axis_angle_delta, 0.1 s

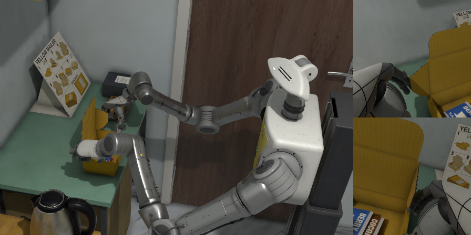R 717 -240 80, 0 34 -94, 99 -16 -6, 43, tips 14 21 134, 26 79 135, 7 81 135, -11 43 71. L 725 8 122, 10 -42 -90, -99 -3 -10, 65, tips 12 -11 134, 25 -93 136, 7 -91 136, -11 -43 72. Base. Camera 273 1370 1347, 9 -81 -58, -98 -16 8

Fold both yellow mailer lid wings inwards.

right position: -0.2 0.1 -1.6; rotation: -0.25 0.97 0.02 1.1; gripper: 4.7; thumb: 0.0 -0.1 0.0; index: -0.1 0.6 0.1; middle: 0.0 -0.1 0.0; ring: 0.0 0.0 0.0
left position: -1.4 -1.6 -0.1; rotation: 0.00 -0.99 -0.13 3.8; gripper: 6.4; thumb: 0.0 0.0 0.0; index: 0.1 0.1 -0.1; middle: 0.0 0.0 0.0; ring: 0.0 0.0 0.0
base: 0.0 0.0 0.0
